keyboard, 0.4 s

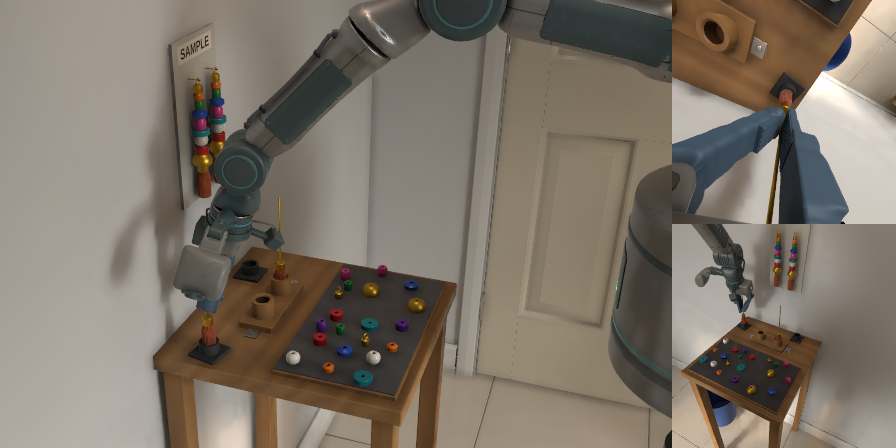R -188 711 1128, -26 96 4, -16 0 -99, 2. Base. Camera 1609, 0 45 89, 100 -1 0

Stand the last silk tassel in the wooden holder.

> d1 r32 x2
